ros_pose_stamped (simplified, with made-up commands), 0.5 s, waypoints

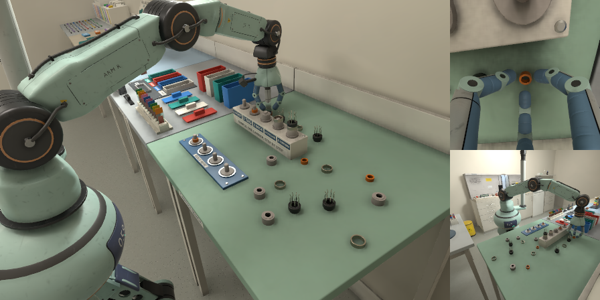R 571 365 27, 1 0 -100, 35 94 0, 28, tips 0 -22 147, 19 11 146, -19 11 146. Base. Camera 259 -559 497, 13 83 -54, 97 -22 -11
pose: {position: {x: 0.5709, y: 0.3647, z: 0.0275}, orientation: {x: 0.178, y: 0.984, z: 0.001, w: 0.004}}
gripper: {position: 0.0284}
thumb: {thumb_x: 0.0000, thumb_y: -0.0222, thumb_z: 0.1469}
index: {index_x: 0.0194, index_y: 0.0110, index_z: 0.1464}
middle: {middle_x: -0.0192, middle_y: 0.0110, middle_z: 0.1461}
base: {forward: 0.0000, left: 0.0000, turn_left: 0.000}

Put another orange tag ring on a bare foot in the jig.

pose: {position: {x: 0.5731, y: 0.3648, z: 0.0133}, orientation: {x: 0.178, y: 0.984, z: 0.002, w: 0.004}}
gripper: {position: 0.0274}
thumb: {thumb_x: 0.0000, thumb_y: -0.0193, thumb_z: 0.1468}
index: {index_x: 0.0174, index_y: 0.0100, index_z: 0.1465}
middle: {middle_x: -0.0179, middle_y: 0.0102, middle_z: 0.1462}
